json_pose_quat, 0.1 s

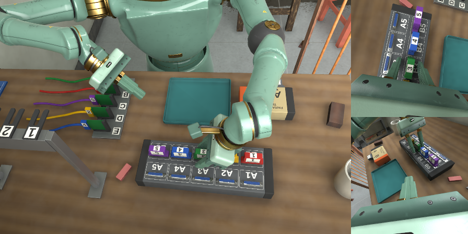R 563 -88 132, 43 70 -58, 85 -52 -1, 0. L 722 59 61, -10 -48 -87, -98 21 0, 42. Camera 1034 50 724, -55 -7 -83, 4 99 -11
{"right": {"position": [0.563, -0.088, 0.132], "rotation": [0.227, -0.776, -0.432, -0.400], "gripper": 0.000}, "left": {"position": [0.722, 0.059, 0.061], "rotation": [0.194, 0.610, -0.752, 0.158], "gripper": 0.042}}

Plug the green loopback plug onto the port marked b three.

{"right": {"position": [0.563, -0.088, 0.131], "rotation": [0.227, -0.775, -0.433, -0.400]}, "left": {"position": [0.723, 0.059, 0.060]}}
